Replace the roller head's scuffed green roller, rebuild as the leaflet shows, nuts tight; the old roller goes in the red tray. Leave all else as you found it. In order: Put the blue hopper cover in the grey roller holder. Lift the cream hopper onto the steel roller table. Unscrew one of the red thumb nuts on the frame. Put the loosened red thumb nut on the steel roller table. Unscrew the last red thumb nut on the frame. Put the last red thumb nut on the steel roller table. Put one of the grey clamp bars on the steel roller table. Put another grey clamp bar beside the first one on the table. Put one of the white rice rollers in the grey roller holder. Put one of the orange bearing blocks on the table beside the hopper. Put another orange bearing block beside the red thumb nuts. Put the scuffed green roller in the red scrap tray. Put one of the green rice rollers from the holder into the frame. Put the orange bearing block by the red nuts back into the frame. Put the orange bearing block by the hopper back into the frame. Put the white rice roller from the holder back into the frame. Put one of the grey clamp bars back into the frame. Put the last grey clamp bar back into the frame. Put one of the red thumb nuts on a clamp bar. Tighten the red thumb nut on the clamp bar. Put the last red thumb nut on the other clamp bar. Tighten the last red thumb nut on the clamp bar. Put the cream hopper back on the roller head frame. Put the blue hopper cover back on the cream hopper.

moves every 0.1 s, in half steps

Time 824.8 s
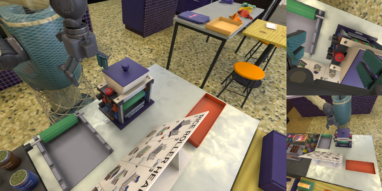C547 R459584353500600500565501576112e342503337

hold
R500496500
R500484500e500486500
R501470501e500468500
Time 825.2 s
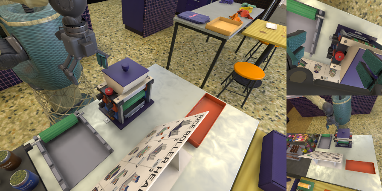C547 R459582353499600500565501576112e342502337

R500456503e500456500
R500448503e499454501
R500446500e497454503
R500454500e499456501
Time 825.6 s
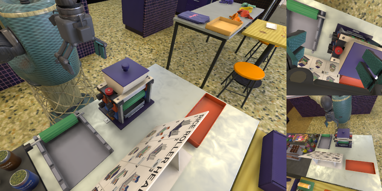C547 R459571353500600500565501576112e342492337

R500460500e500458500
R500458500e500458500
R500458500e500458500
R501458501e500458500
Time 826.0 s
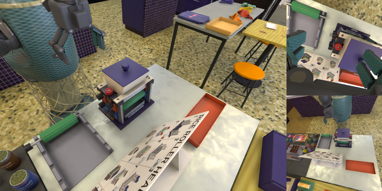C547 R459563353500600500565501576112e342483337

R501460501e500460500
R501460501e500460500
R500464500e501460499
R499474501e501464496
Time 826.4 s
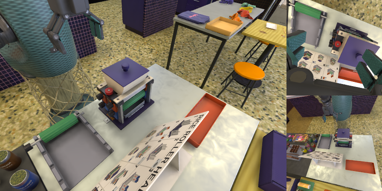C547 R459554353500600500565501576112e342474337

hold
hold
hold
hold
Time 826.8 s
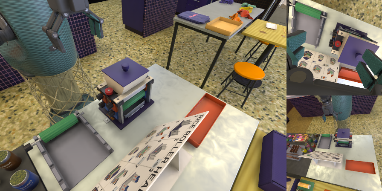C547 R459553353500600500565501576112e342472337

hold
B501500501
B507500511
B518500529
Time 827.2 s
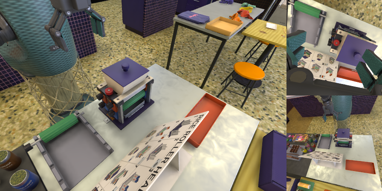C547 R462552355500600500563500578112e344472336

R508502500 B527501544
B532502552
R506502503 B529501547
B521501532
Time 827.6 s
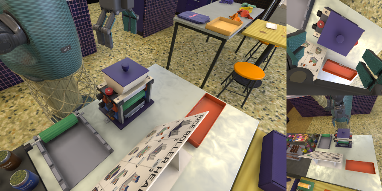C547 R489554364499600500552501586112e373472330

R493496501
R493496498
R493496498
hold
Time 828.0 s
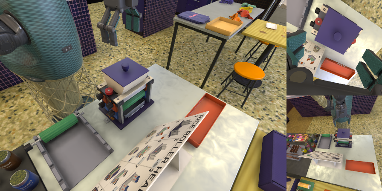C547 R489553365500600500551501586112e377472329

hold
hold
hold
R499518504500506500460
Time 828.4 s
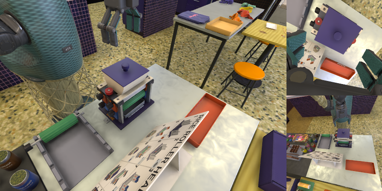C547 R490553365500600500551501586112e377472329

R501542507500514500460
R503562511500520500460
R504570513500524500460e522500509
R501564513500522500478e523502506
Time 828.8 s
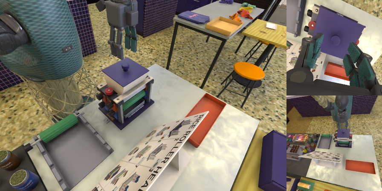C547 R490565367499600500562501578056e381472331

R501548507500516500500
R499526504500508500500
hold
hold
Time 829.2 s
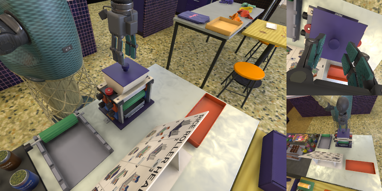C547 R490572368499600500568501574048e383472332

hold
R501530499
R503558500
R504554499e519512493
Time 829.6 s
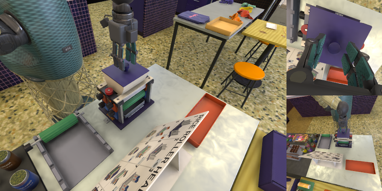C547 R490578368499600500568501574048e386473332

R501528499e509510492
R499510501500502497500e501504496
hold
R501500501500500500500
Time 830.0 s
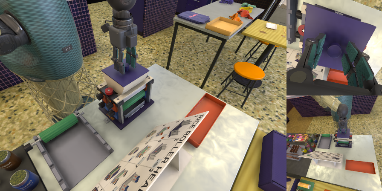C547 R490582368500600500568500573048e387474331

R500500500500498500460
R500500500500500500460
R499498501500500500460
R501498501500500500472
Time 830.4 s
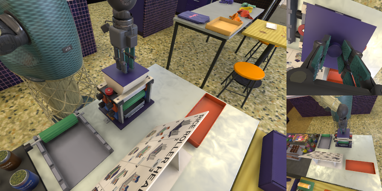C547 R490582368500600500568500573027e387474331

hold
R500498500
hold
hold
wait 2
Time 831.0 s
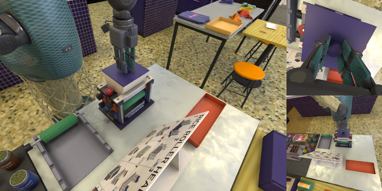C547 R490582368500600500568500573027e387474331

hold
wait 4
R501480501
R497464497
R475462474
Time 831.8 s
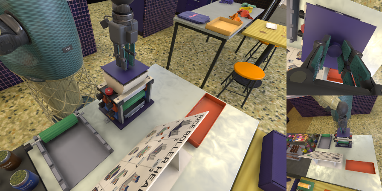C547 R490577367500600500568500573027e385473331

R452470450e436502468
R436486431e423510455
R432502424e422516453
R434510425e425518456
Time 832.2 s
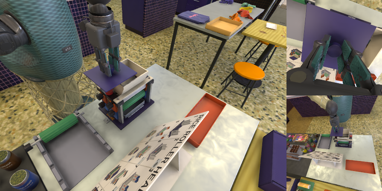C547 R478575354501600500568499573027e369475322

R435512427e424520459
R435520427e429524460
R436534428e434530460
R443552435e447532462
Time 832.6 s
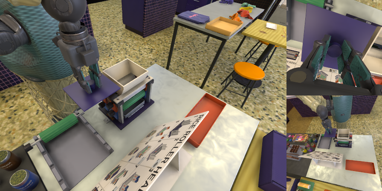C547 R463581336501600500568499573027e354480313

R449564441e460534464
R452572447e467534465
R453574448e470536465
R454574447e470538468
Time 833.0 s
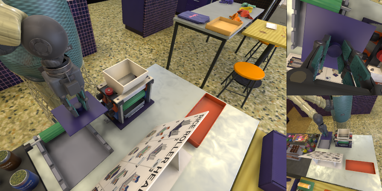C547 R454595325500600500568500573027e345488305

R454574450e470540468
R456574451e471540470
R457572452e475538471
R467566465499498501500e486530477
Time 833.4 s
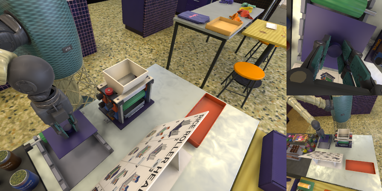C547 R443613313500600500568500573027e338497298

R481552480e499522484
R492528491e504510493
R499506499
hold
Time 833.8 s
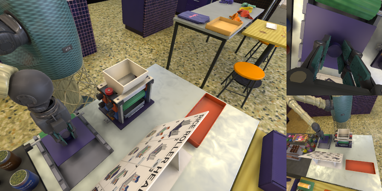C547 R441619311500600500567500574027e338500296

hold
R501528501
R504556501500502500500e530516488
R503570500
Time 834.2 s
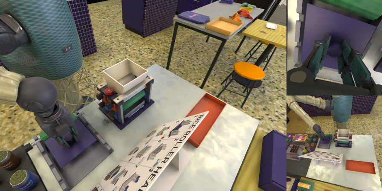C547 R442625311500600500568501574027e342502295

R500564500
R499542501
R500522503500500500521
hold
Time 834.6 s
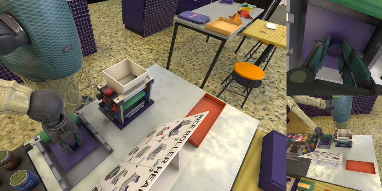C547 R442635311499600500568501573035e348504293

hold
hold
hold
hold
R501472501e480498500
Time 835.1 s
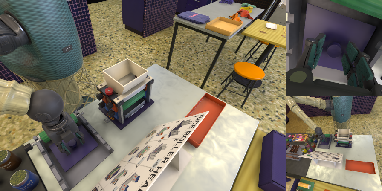C547 R442635311499600500568500573048e348504293

R503444506499500499480
R514422520
R532412539500500500500e501464527
R546412553e518460530
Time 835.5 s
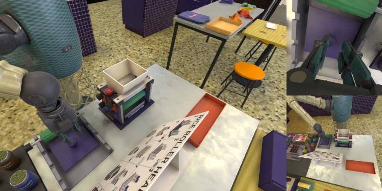C547 R444623314501600499568500573028e344498297

R551418559e532458533
R553422560e536458535
R554422562e537460536
R551422562e536460538
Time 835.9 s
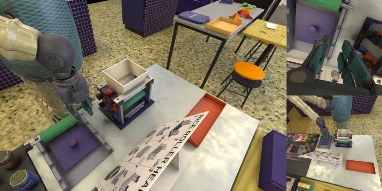C547 R456603328500600499568501573028e352489305

R551420562e536462538
R552420563e536464538
R555426563e540466539
R558436566e549468542
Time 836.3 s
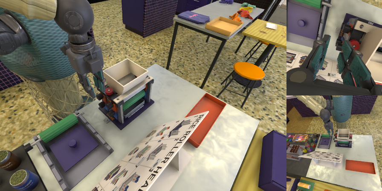C547 R467586342500600499568501573028e360481313

R561448569e556472544
R551476562e556482535
R540502547e549492522
R522510523
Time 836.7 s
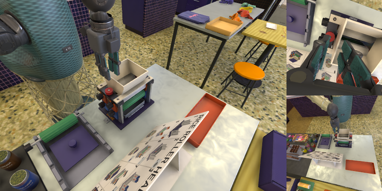C547 R478580355500600499568501573028e372476321

hold
hold
hold
hold
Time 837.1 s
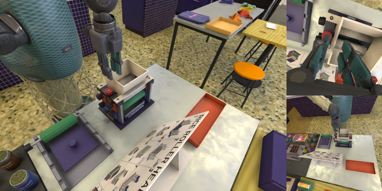C547 R479580355500600500568500573028e373476322

hold
hold
R500502500
hold
hold
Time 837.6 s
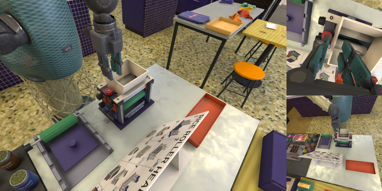C547 R479581355500600500568500573028e373476322

hold
R499532501
R497564503
R500560503e527514493
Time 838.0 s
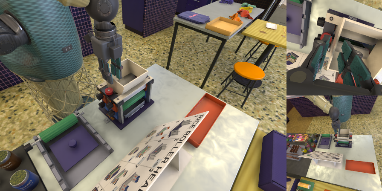C547 R479588356500600500568500573028e376477321

R501530501
R499510501500500500500
R499502501
hold
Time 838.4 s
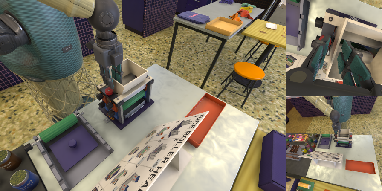C547 R479592356500600500568500573028e378478321

R500500500500500500472
hold
hold
hold
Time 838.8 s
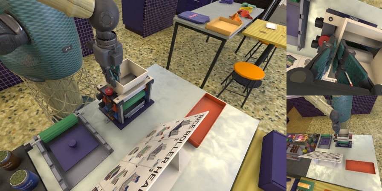C547 R478592356500600500568500573003e378478320

hold
hold
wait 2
R501476501
R507454502
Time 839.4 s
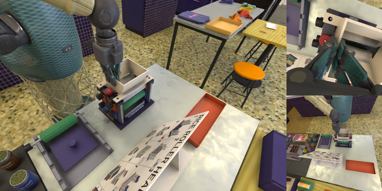C547 R479590356500600500568500573004e377478321

R535450508e512494513
R568462516e548502518
R593480519e576508524
R601494522e587514527
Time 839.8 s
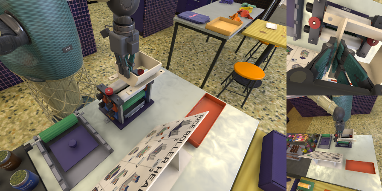C547 R494582359499600500568501573004e386477325

R601500522e590518527
R601500522e589522529
R603502520e586526531
R603504520e583530531
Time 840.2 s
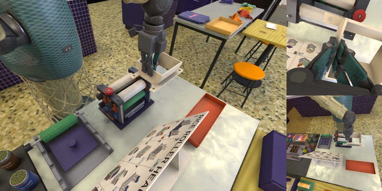C547 R516583363498600500568501573004e405482332

R603502520e584532533
R600504520e583536534
R597516520e581542533
R590534519e577548531
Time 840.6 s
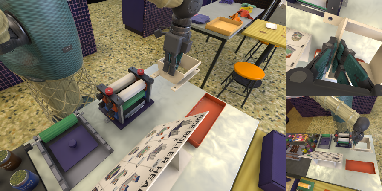C547 R537585368499600500568501573004e424490340

R568562513e566548520
R544586508e552548508
R528598503e545548501
R523600503e541550499
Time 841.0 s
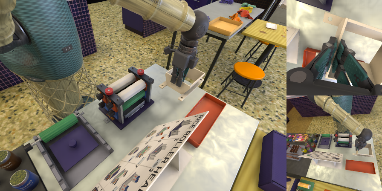C547 R547604370499600500568501573004e437501343

R523600503e538550499
R520598503e537550501
R513582502e530542499
R507562502e520532498
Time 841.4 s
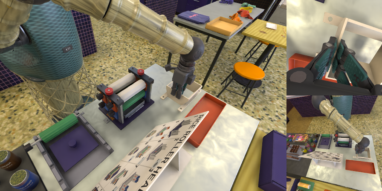C547 R551623370499600500568501573004e445512344

R503534500500500497500
hold
hold
hold
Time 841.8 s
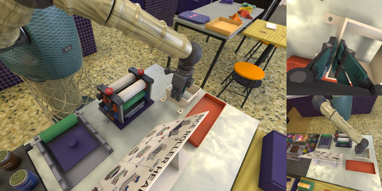C547 R551626370500600499568501573004e447514344

hold
hold
R497508503503500497500
R494516503504500496500
R496518501
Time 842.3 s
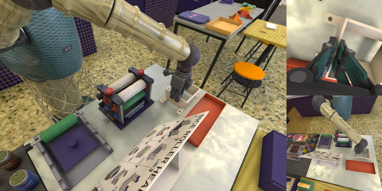C547 R550629371501600501568498573004e446514343

R500516500
R500514500
R500514500500500500522
hold
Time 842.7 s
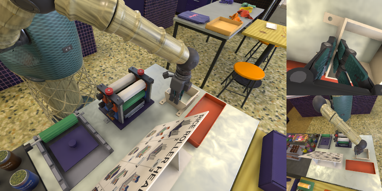C547 R550632371501600501568499573017e447516343

R499502501
hold
hold
hold
R500488500
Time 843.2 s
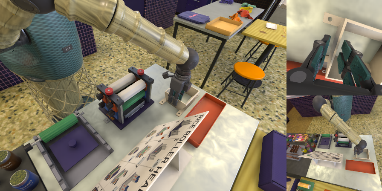C547 R550632371501600501568498573028e447516343

R500474500
R499460501e487486496
R497454500500502500510
R491448503500516500500
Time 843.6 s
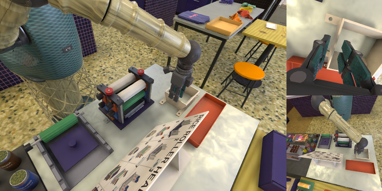C547 R550623371501600501570498572034e445513342

R481440507500530500500
R470440512500538500500
R464440512499540501500e466444516
R462444512500538503500e464446515
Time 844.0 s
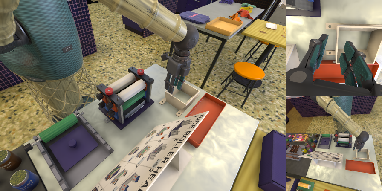C547 R543611373502600500587499550038e438501346

R462444512501538501500
R460444513501538501500
R459446515500538503500
R454452513499540501500
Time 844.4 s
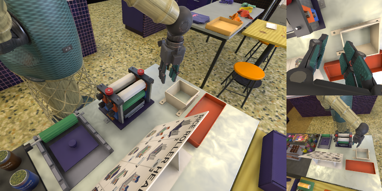C547 R535599375501600500597499523038e430488351

R452458516500540500500e456448523
R444464517501538501500
R440472519501538501500
R436480520500538503500
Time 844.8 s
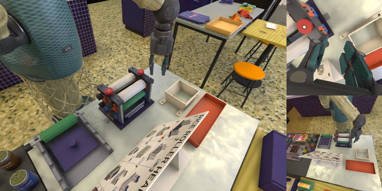C547 R524593378501600500600499497038e420477357

R436484523500538503500e454456533
R439486520501538501500e456460532
R442492517501538501500e458462535
R452504516499538501500e472472535
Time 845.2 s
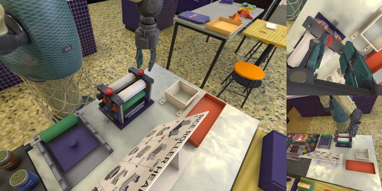C547 R509590383500600500594500466038e410468365

R464514512499534501500e487482532
R483512508501520501500e495492521
Re498498507
R499500499
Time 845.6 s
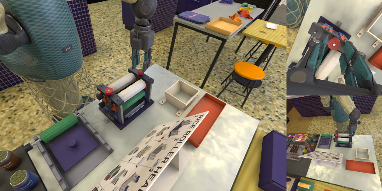C547 R506592384500600500589500454038e408465370

hold
R500504500
R501520501
R501538501
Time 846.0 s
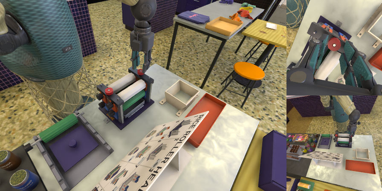C547 R506595384500600500589500454038e409466370

R501538501
R500526500
R499510501
hold
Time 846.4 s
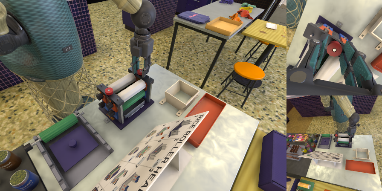C547 R505600384500600500589500454038e412467370

hold
R500500500499500501462
Re501502496
R500498500500500500500
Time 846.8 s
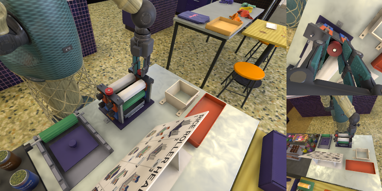C547 R505600385499600499589501454029e412467370

hold
hold
hold
R500498500500456500500
R500498500500410500500e497524422
